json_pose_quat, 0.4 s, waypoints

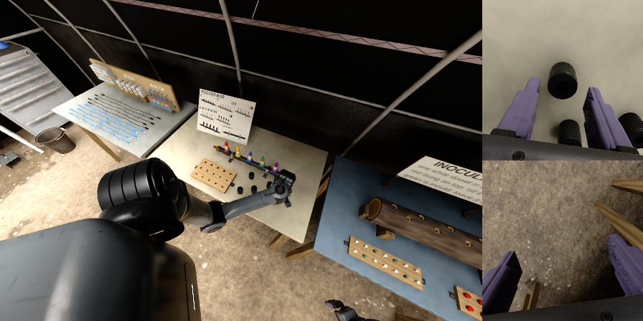R 469 -163 925, 0 0 -100, 0 100 0, 94. L 465 339 889, 0 0 -100, -94 33 0, 48. Base. Head 73 55. Camera 181 69 1720, 16 55 -82, 96 -29 0
{"right": {"position": [0.469, -0.163, 0.925], "rotation": [0.000, 0.000, 1.000, 0.000], "gripper": 0.094}, "left": {"position": [0.465, 0.339, 0.889], "rotation": [0.001, 0.580, -0.815, 0.000], "gripper": 0.048}, "base": [0.000, 0.000, 0.000], "head": [1.282, 0.958]}

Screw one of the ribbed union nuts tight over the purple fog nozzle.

{"left": {"position": [0.465, 0.339, 0.853], "rotation": [0.001, 0.576, -0.817, 0.000]}}
